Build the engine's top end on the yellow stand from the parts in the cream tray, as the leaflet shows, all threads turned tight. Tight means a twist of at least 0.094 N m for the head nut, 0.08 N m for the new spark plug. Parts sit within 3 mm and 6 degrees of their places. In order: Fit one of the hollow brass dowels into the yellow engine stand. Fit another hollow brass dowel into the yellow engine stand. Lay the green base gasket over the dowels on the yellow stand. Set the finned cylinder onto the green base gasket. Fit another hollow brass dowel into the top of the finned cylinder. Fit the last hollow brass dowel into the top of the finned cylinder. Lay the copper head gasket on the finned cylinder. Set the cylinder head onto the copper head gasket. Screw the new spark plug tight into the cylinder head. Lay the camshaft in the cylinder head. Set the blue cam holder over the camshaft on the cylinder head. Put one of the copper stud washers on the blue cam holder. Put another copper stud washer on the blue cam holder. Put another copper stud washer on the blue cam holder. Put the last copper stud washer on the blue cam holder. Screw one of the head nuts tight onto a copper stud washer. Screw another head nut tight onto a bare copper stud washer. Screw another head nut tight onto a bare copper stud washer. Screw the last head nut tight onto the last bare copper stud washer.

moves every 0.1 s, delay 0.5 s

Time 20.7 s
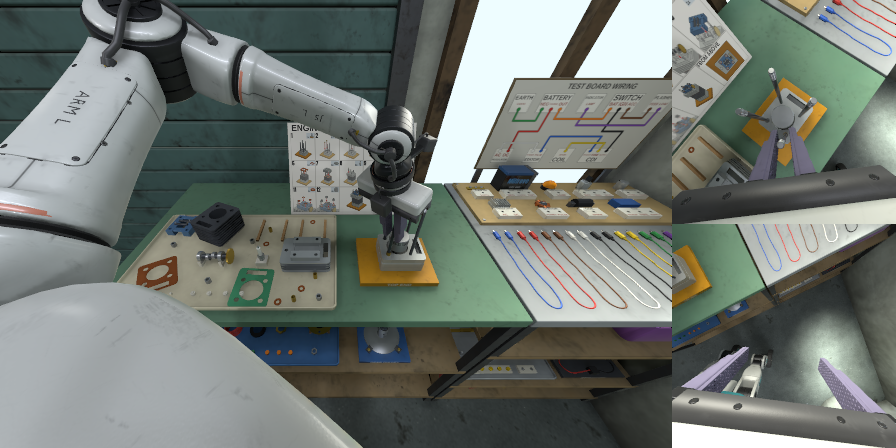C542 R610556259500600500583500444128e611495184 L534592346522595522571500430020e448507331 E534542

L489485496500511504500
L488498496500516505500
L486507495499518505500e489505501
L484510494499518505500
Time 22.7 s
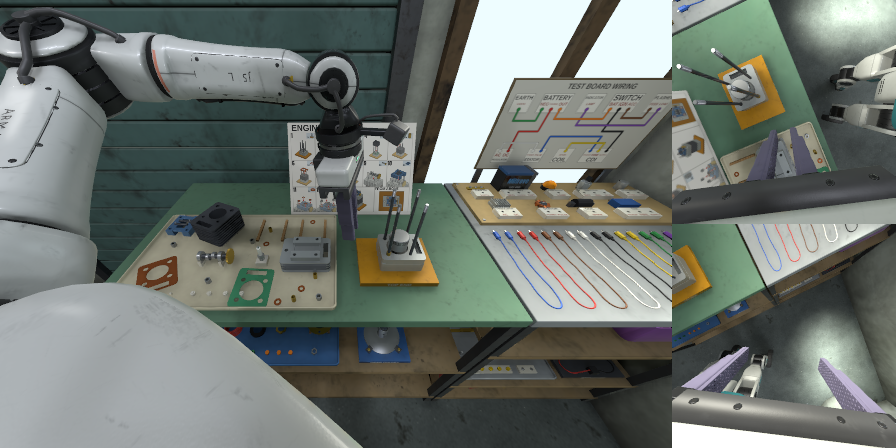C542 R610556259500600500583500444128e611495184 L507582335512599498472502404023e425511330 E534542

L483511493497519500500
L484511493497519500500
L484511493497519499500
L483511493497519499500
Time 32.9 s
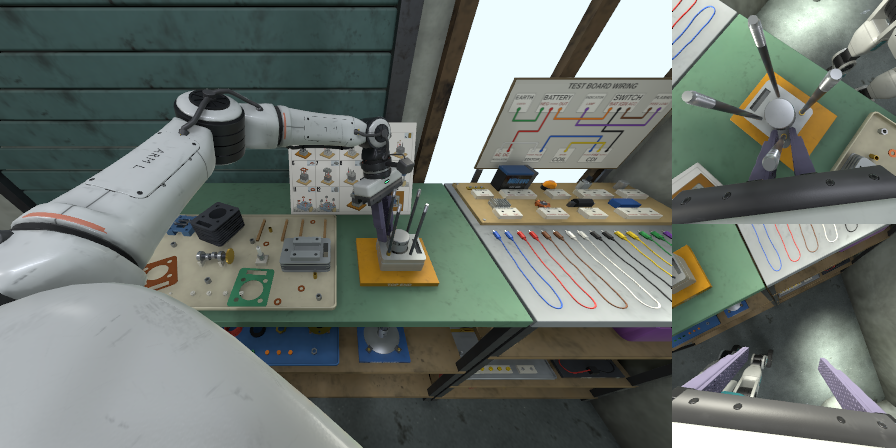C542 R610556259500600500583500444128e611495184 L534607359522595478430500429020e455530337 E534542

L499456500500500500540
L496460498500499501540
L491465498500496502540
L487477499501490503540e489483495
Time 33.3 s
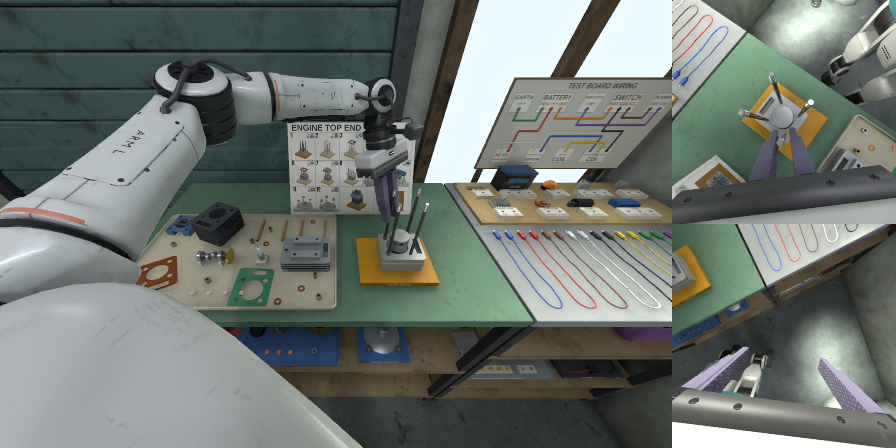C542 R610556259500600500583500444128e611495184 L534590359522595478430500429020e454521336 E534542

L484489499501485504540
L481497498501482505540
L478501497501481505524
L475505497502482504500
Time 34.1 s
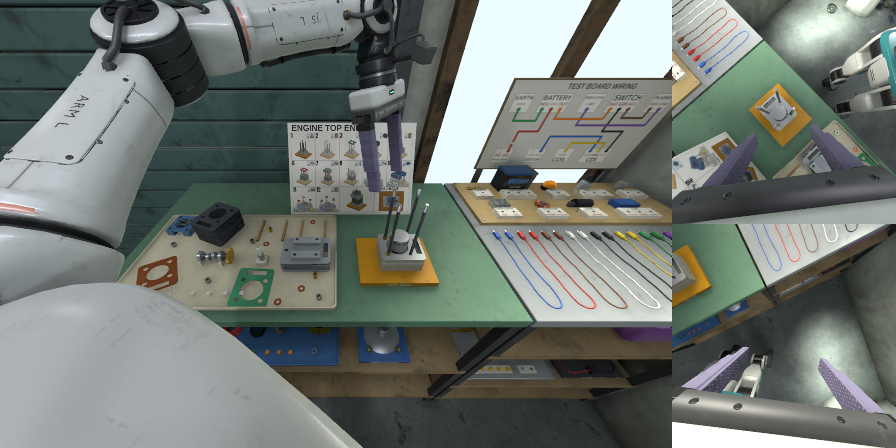C542 R610556259500600500583500444128e611495184 L526564358520597485447498416105e448508332 E534542

L485509499502481503500e487495494
L486509499502482502500e488497495
L485509498502482502500
L484510499502481501500
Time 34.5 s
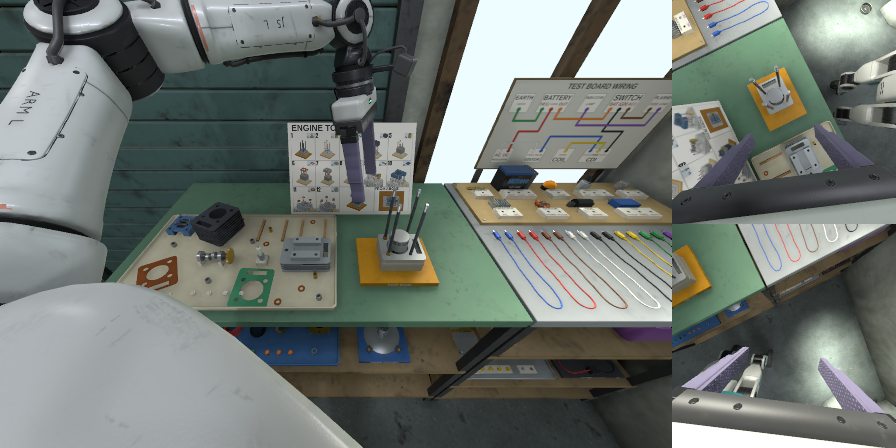C542 R610556259500600500583500444128e611495184 L515568356517598493472498404110e435507330 E534542

L484510499503481501500
L484511498503482501500e486508499
L484512498503482500500e484511499
L483513499503481499500e484511498
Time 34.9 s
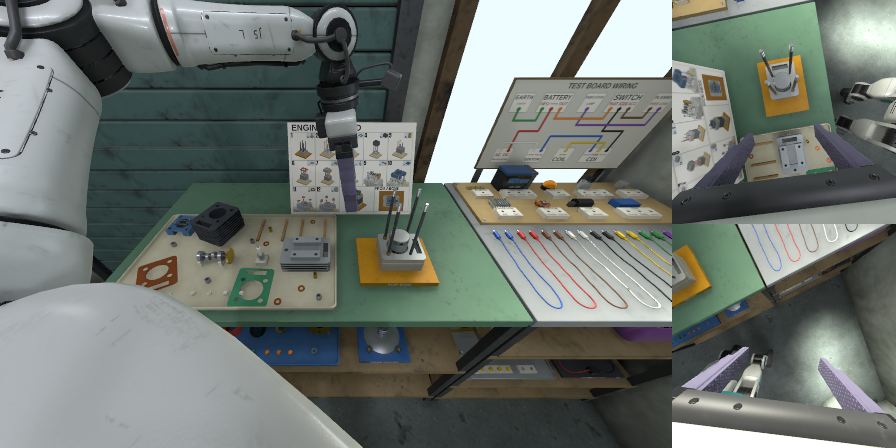C542 R610556259500600500583500444128e611495184 L508572356515599501501501400110e428505328 E534542

L482513499503481499500e484514499
L482513498503481499500e484513498
L482513498503482499500
L483513498504482499500
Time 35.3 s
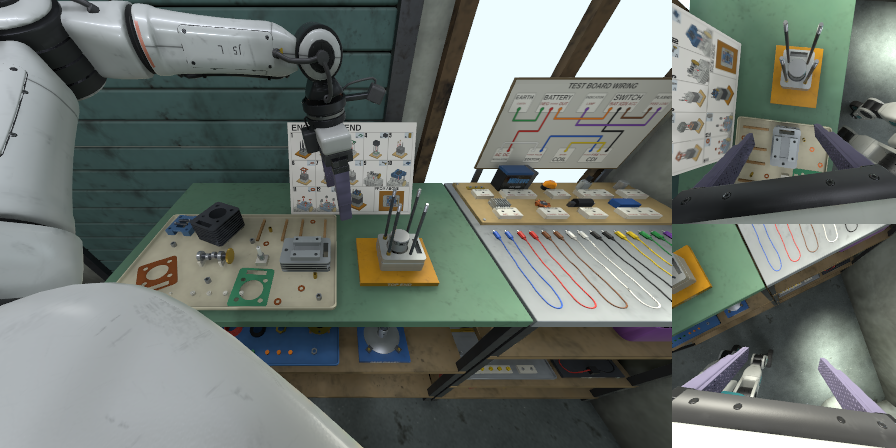C542 R610556259500600500583500444128e611495184 L501576355512599509529506404110e421507326 E534542

L483514498504481498500e486517498
L482513498504482497500
L481513499504482497500
L482513499504482497500
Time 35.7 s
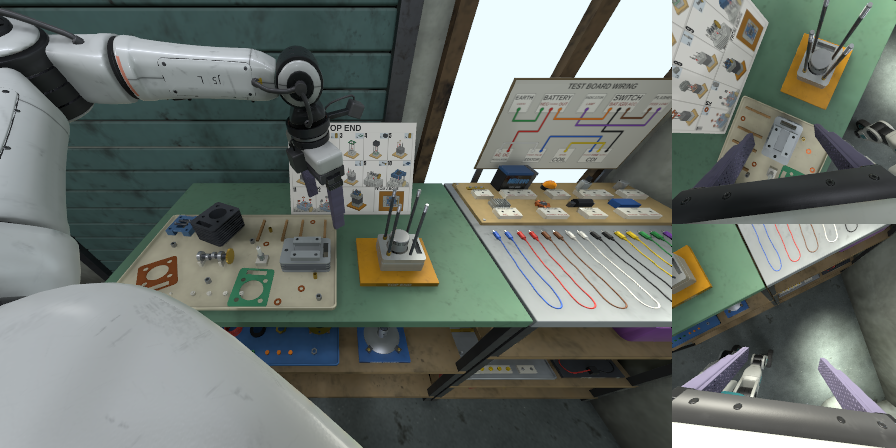C542 R610556259500600500583500444128e611495184 L493582354509598517555509417110e414512325 E534542

L483513498504482497500
L483513498504482496500e486517494
L482513498504482496500
L482513498505482496500
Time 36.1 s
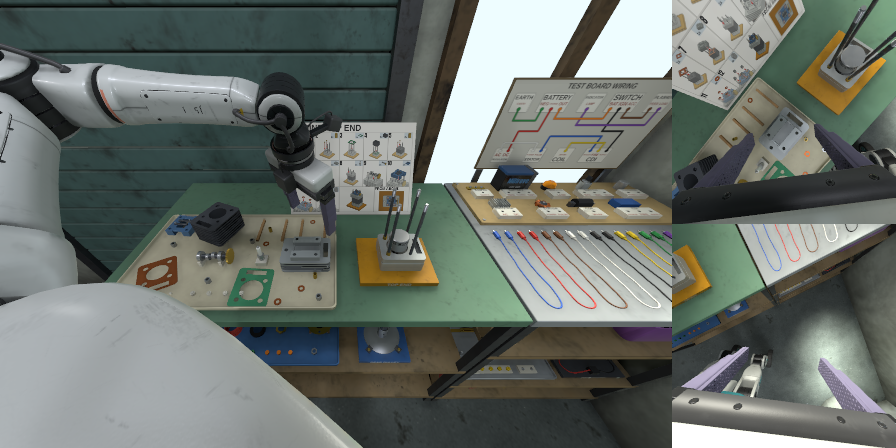C542 R610556259500600500583500444128e611495184 L486587354507597525574512434110e407519324 E534542

L482513498505482495500
L484512498505483494500
L485511498505484495500
L487511499504487496500
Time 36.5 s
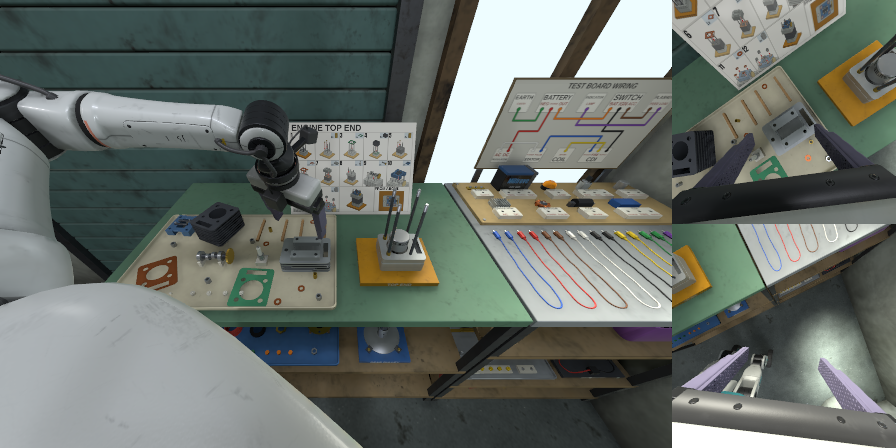C542 R610556259500600500583500444128e611495184 L477594353504594533591510461110e400525321 E534542

L490511499502491497500
L494507499
hold
hold
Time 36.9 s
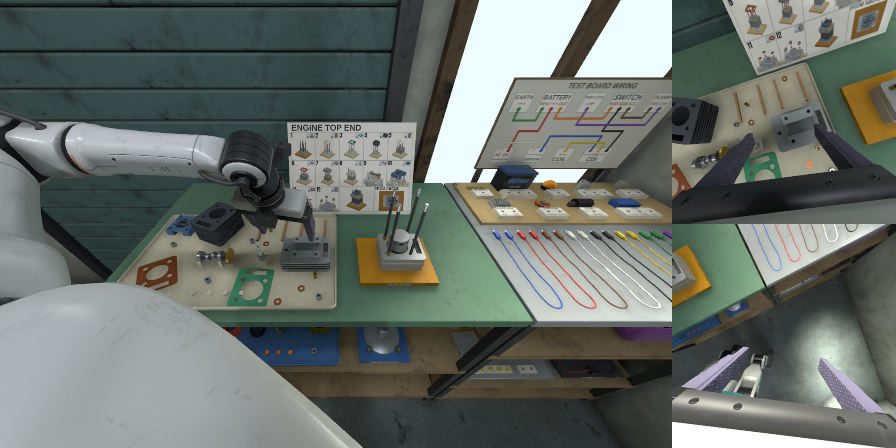C542 R610556259500600500583500444128e611495184 L470599352501591541599504487110e395531317 E534542

hold
B496500500
B485500500
L499499500501500500500 B469500500
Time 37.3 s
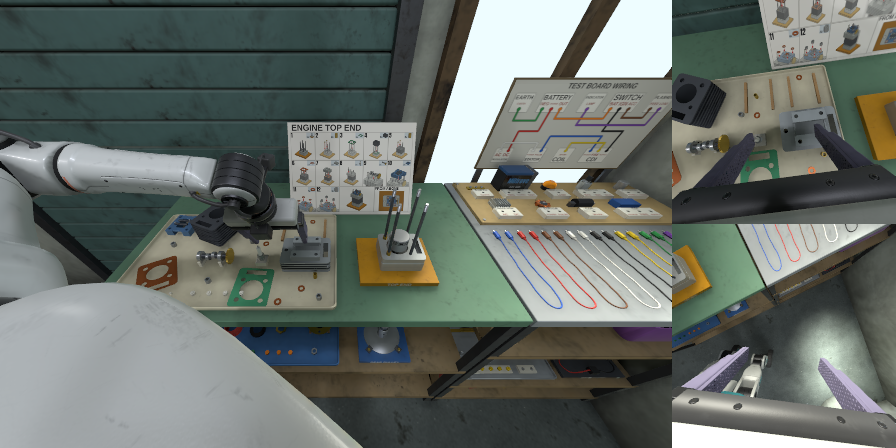C542 R610556259500600500583500444128e611495184 L466603351499590544600500502110e391535314 E534542

L499499498 B455500500
L499499497 B448500500
B447500500
B452500500
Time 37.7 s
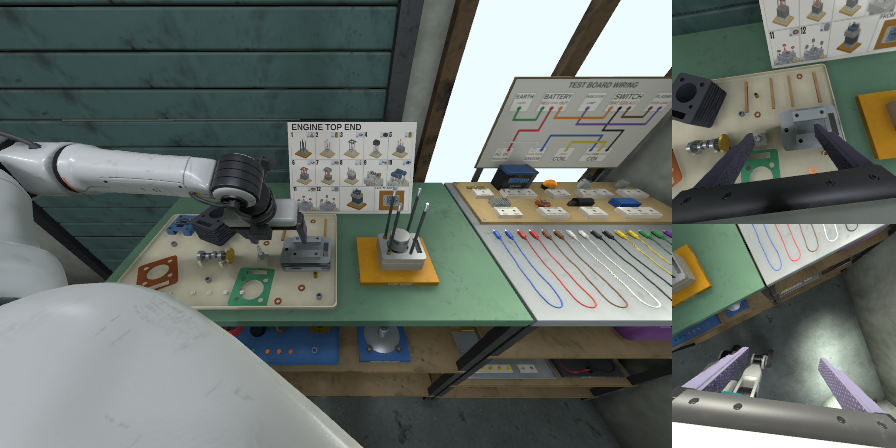C542 R610556259500600500583500444128e611495184 L465604351499590544600500501110e392535314 E534542

B462500499
B477500499
hold
hold
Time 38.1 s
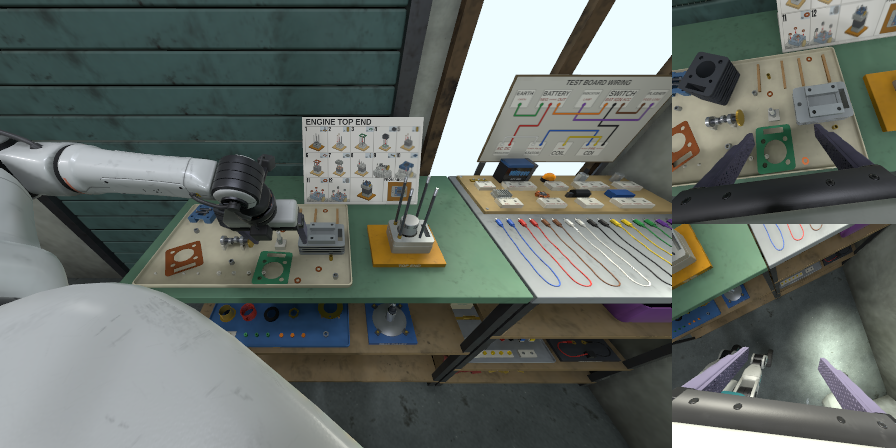C542 R610556259500600500583500444128e613495187 L465603352499589545600500501110e394535317 E534542

hold
hold
hold
hold
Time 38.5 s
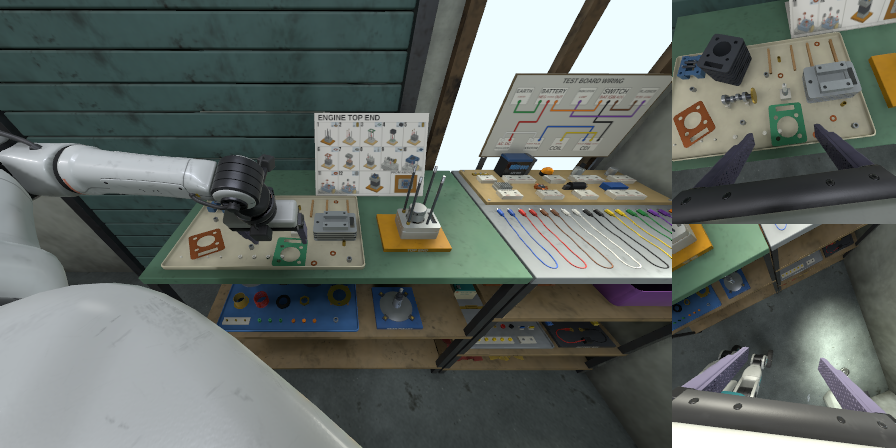C542 R610556259500600500583500444128e611495185 L466603352499589545600500501110e392535315 E534542

hold
L500509500
L499518499
L499523499501500500500
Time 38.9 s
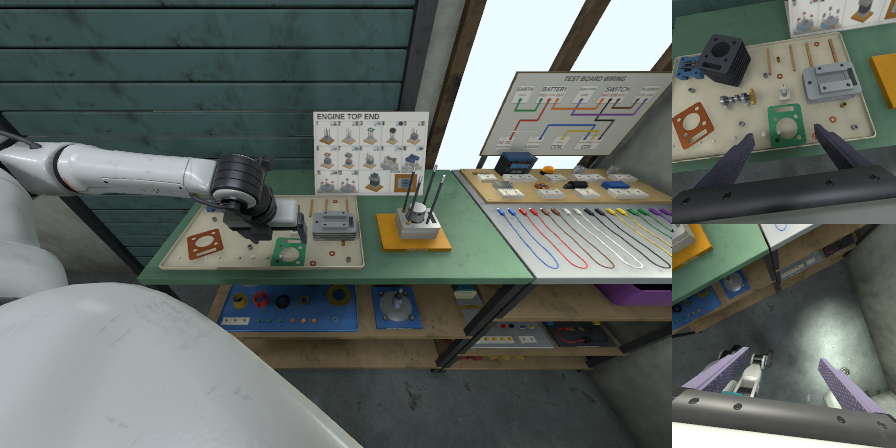C542 R610556259500600500583500444128e611495184 L465603352499589545600500501110e392535315 E534542

Re500500499 L499525500e501509501
L499523499
L498519499
L499510500
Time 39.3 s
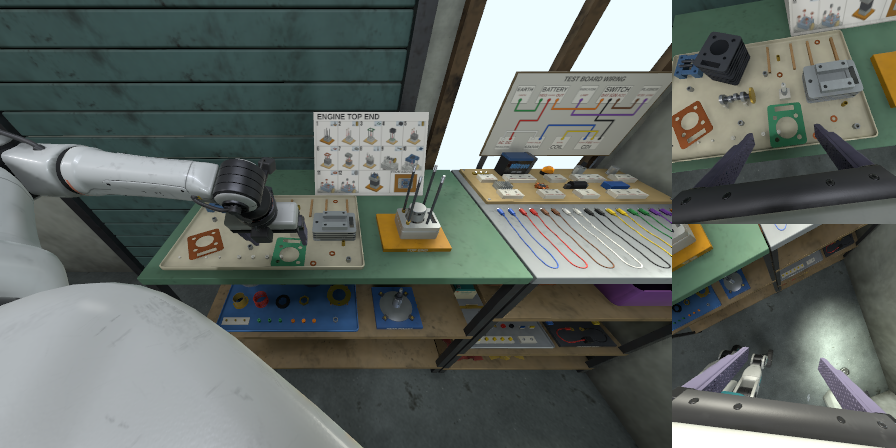C542 R610556259500600500583500444128e611495184 L465606351499589545600500501110e392535315 E534542

L500503500
hold
hold
hold
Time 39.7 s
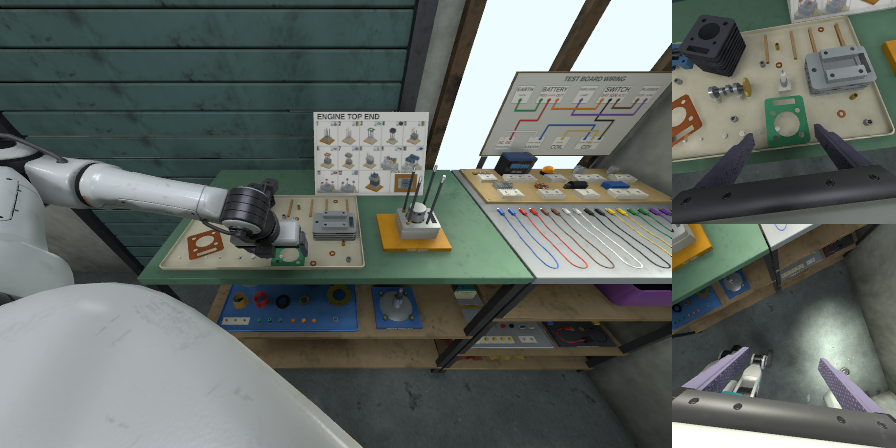C542 R610556259500600500583500444128e611495184 L465616351499589546600500501110e393538316 E534542

L501510500501501499500
L502519501
L501518501
L500513500
L500507499
hold
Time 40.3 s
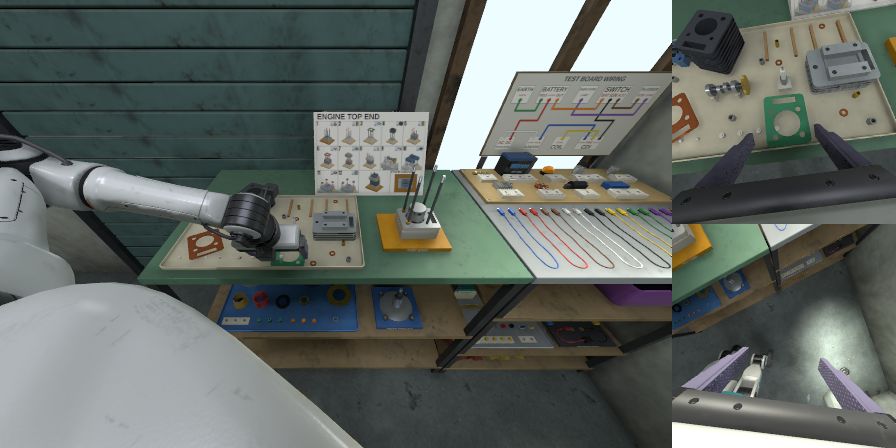C542 R610556259500600500583500444128e611495184 L465618351499589546600500501110e393538316 E534542

hold
L500503499499500500484
hold
hold
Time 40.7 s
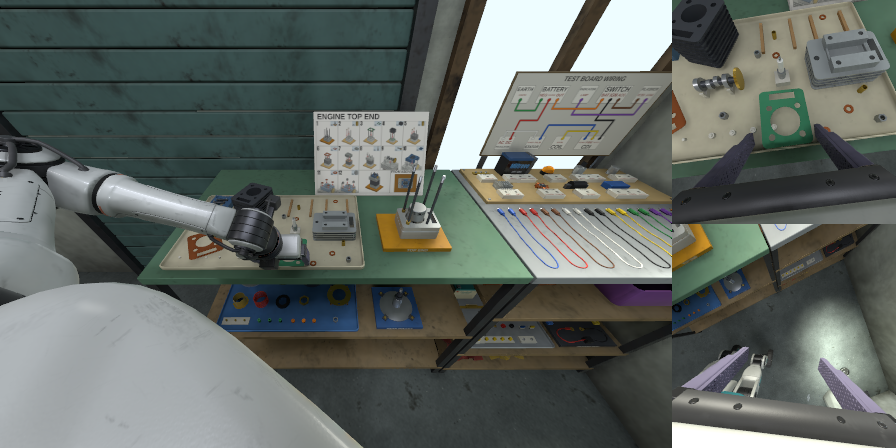C542 R610556259500600500583500444128e611495184 L465625351500588547600500501110e395539318 E534542

hold
L500503500
hold
hold
hold
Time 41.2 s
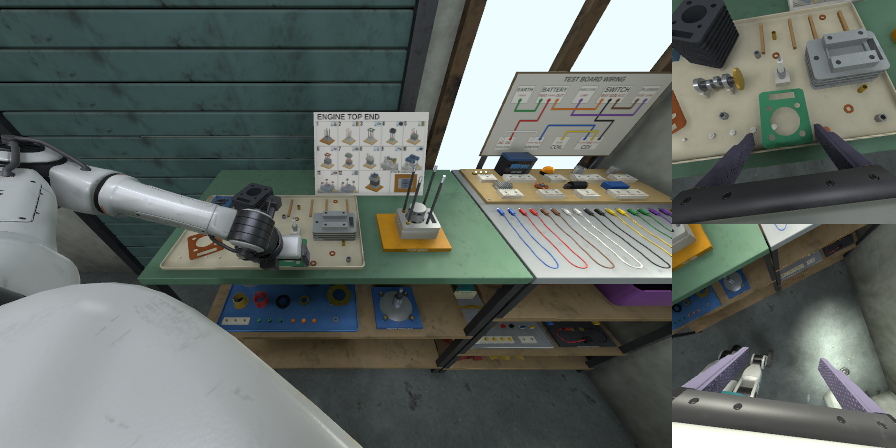C542 R610556259500600500583500444128e611495184 L465625351500588547600500501106e395539318 E534542

L500501501500502500500
L501500502500503500500
L501501502500503500500
L500502501
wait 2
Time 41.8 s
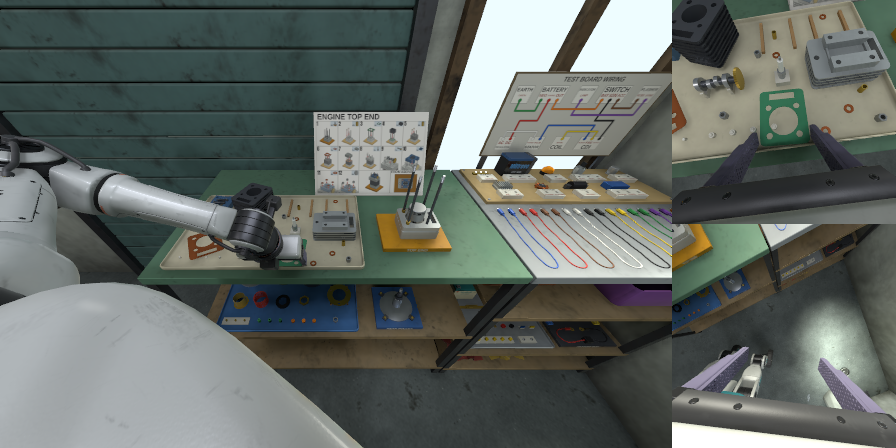C542 R610556259500600500583500444128e611495184 L465625351500588547600500501094e395539318 E534542

L500502500499500500460
L500502500499500500460
L500502500500500500460
hold
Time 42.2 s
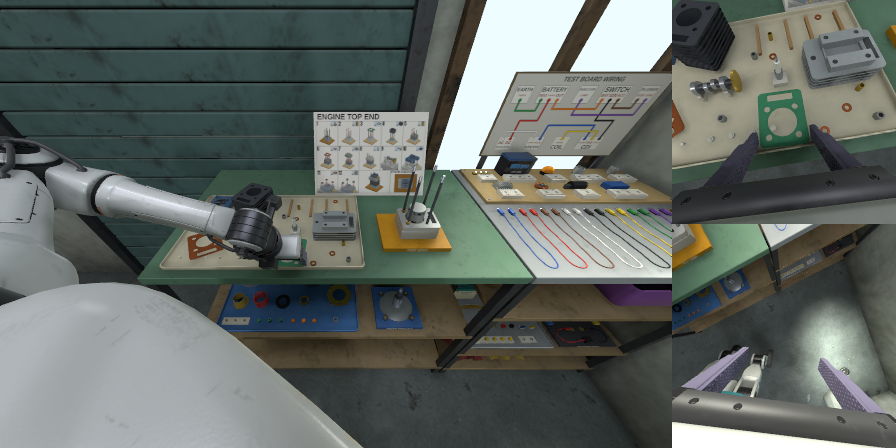C542 R610556259500600500583500444128e611495184 L466625352501588547600500497094e394539317 E534542

L499502500500499500490
L499502500499500500490
L499502500499500500490
hold
hold
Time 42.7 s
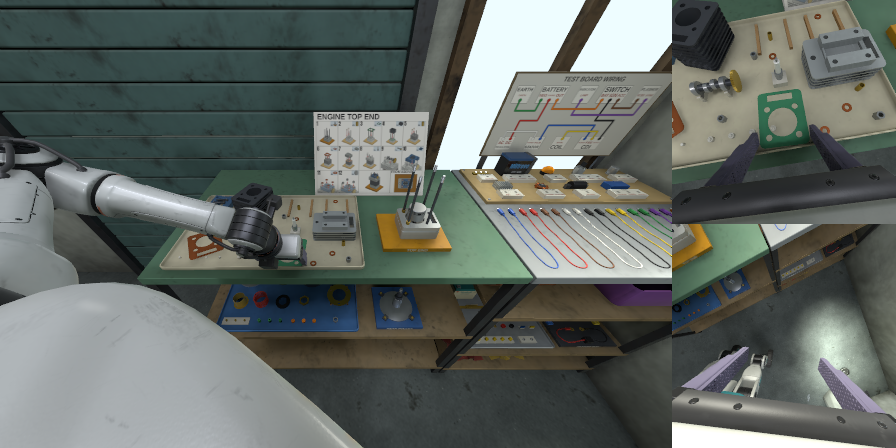C542 R610556259500600500583500444128e611495184 L466625352501588547600500497092e394539317 E534542

hold
hold
L500495500
L500487500
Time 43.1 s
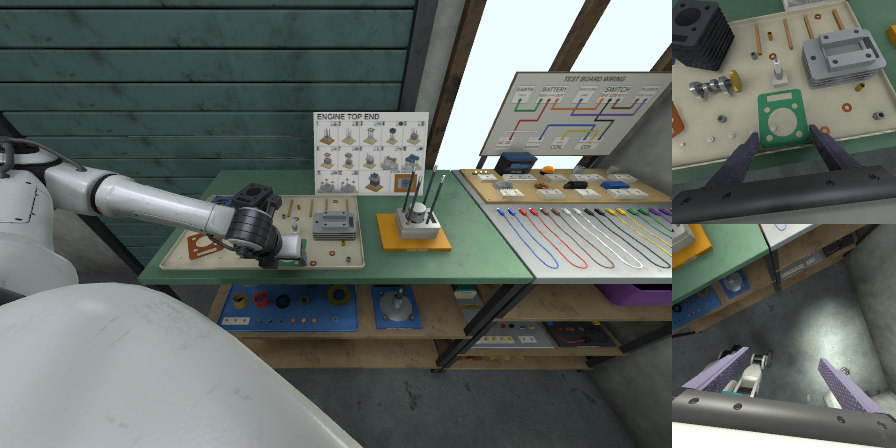C542 R610556259500600500583500444128e611495184 L465625352501588547600500497091e394539317 E534542

L500479500
L500474499
L500467500
L500462500
L499466500
L500475500500500500460
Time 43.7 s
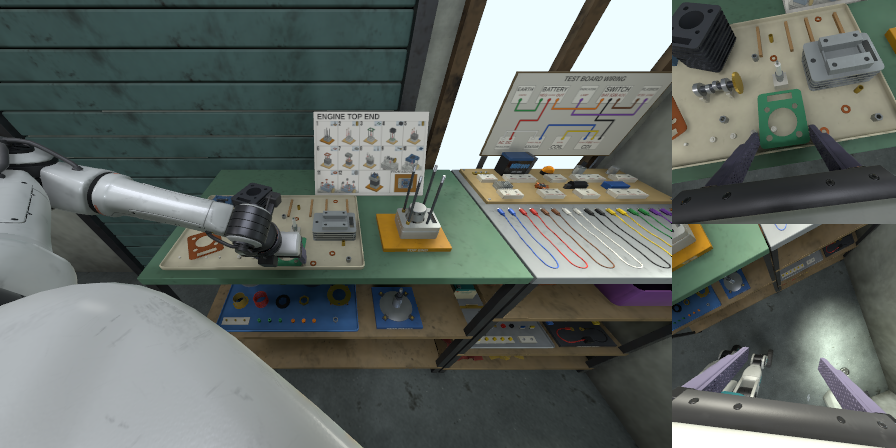C542 R610556259500600500583500444128e611495184 L465623352501589546600500497091e393539316 E534542

L500488500500500500460
L500497500500500500460
L500500501500500500460
L500500501500500500460
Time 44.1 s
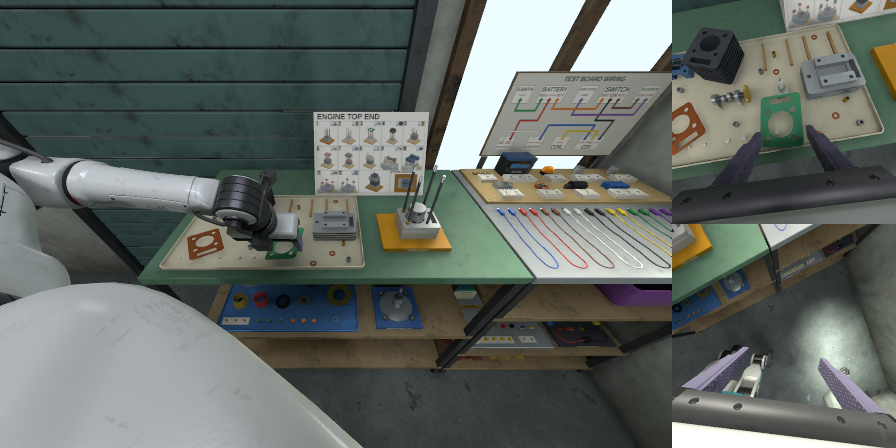C542 R610556259500600500583500444128e611495184 L465608352502589546600500497081e390538313 E534542

L500500500500500500469
L500500500
L500500500500500500540
L500507505501501500540
